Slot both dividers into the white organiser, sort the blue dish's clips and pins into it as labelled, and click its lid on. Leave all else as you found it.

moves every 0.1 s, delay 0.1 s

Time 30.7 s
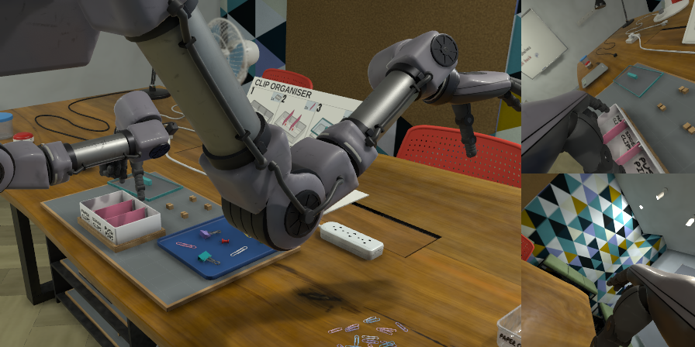C522 R600569462556582507577445532096t515488623i526605624m505606625r484606622l460602603e506568387 L429624529500600500563500422072t515512623i526395624m505457575r489460566l473462560e392579446

B490508483
L499500500 B483514471
B477520460
B472524451
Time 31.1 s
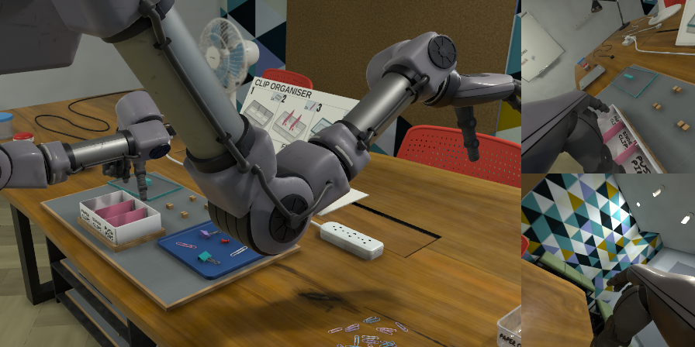C522 R598568454556582505578445528096t515488623i526605624m505606625r484606622l460602603e501568383 L431624529500600500559500419072t515512623i526395624m505457575r489460566l473462560e390579448

B466529441
B463532435
B460535429
B459536427
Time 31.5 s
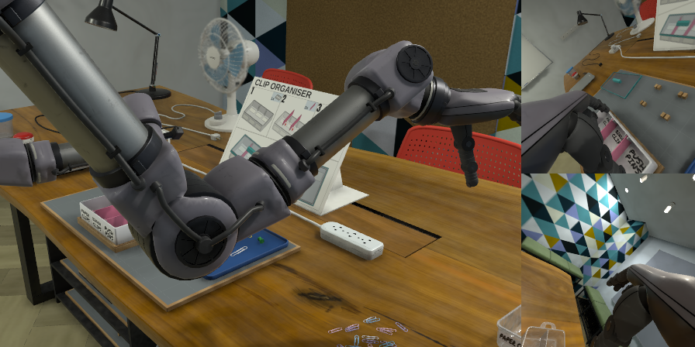C522 R587569424556582495582445514096t515488623i526605624m505606625r484606622l460602603e479568371 L435624527500600500544500410072t515512623i526395624m505457575r489460566l473462560e381579454

B456539422
R499501501500500500500 B457538423
B458538425
B460536429
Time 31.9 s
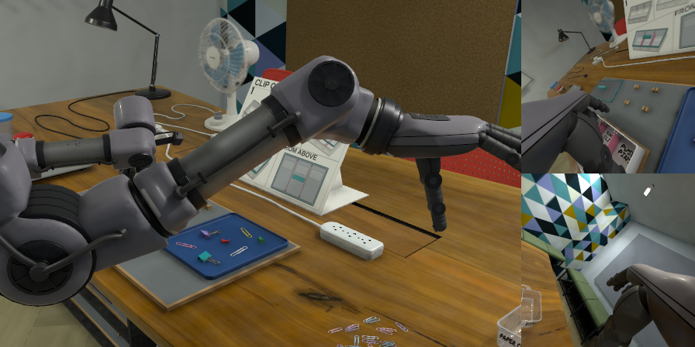C522 R564569388553583482583445495096t515488623i526605624m505606625r484606622l460602603e447568362 L440624523499600500522500402072t515512623i526395624m505457575r489460566l473462560e372579465

B462533432
B466529439
R501499499 B470526447
B475522456
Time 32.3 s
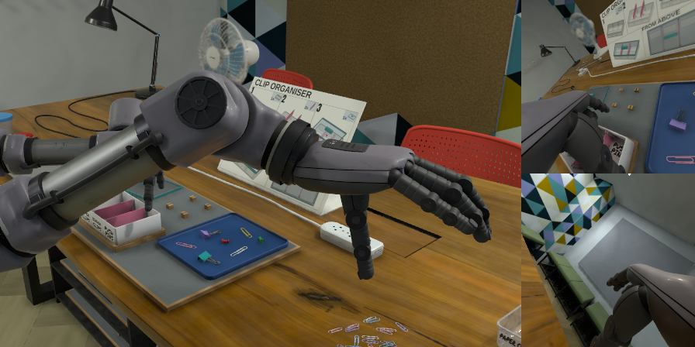C522 R538569362549583472581445478096t515488623i526605624m505606625r484606622l460602603e418568359 L444624519499600500501500400072t515512623i526395624m505457575r489460566l473462560e365579476

B481515468
B487510477
B494505489
hold
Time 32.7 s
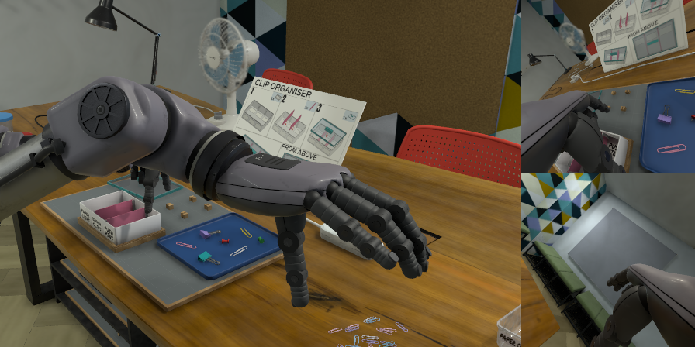C522 R522569350545583467578445470096t515488623i526605624m505606625r484606622l460602603e403568361 L446624517500600500491500400072t515512623i526395624m505457575r489460566l473462560e363579482

hold
hold
hold
hold
